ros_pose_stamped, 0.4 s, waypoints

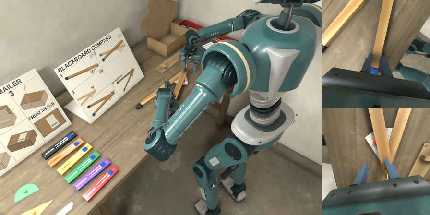R 461 -23 47, -1 0 -100, 82 58 -1, 47. L 306 234 25, 27 -35 -90, -80 -60 -1, 22. Base. Camera -357 776 976, 54 -40 -74, -59 -80 0
right_pose: {position: {x: 0.4609, y: -0.0229, z: 0.0467}, orientation: {x: -0.460, y: -0.888, z: 0.002, w: 0.007}}
right_gripper: {position: 0.0474}
left_pose: {position: {x: 0.3062, y: 0.2344, z: 0.0254}, orientation: {x: 0.870, y: -0.439, z: 0.203, w: 0.099}}
left_gripper: {position: 0.0223}
base: {forward: 0.0000, left: 0.0000, turn_left: 0.000}

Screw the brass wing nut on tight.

right_pose: {position: {x: 0.5023, y: -0.0489, z: 0.0469}, orientation: {x: -0.392, y: -0.920, z: 0.000, w: 0.008}}
right_gripper: {position: 0.0479}
left_pose: {position: {x: 0.3046, y: 0.2350, z: 0.0183}, orientation: {x: 0.870, y: -0.442, z: 0.196, w: 0.098}}
left_gripper: {position: 0.0000}
base: {forward: -0.0001, left: 0.0001, turn_left: 0.000}
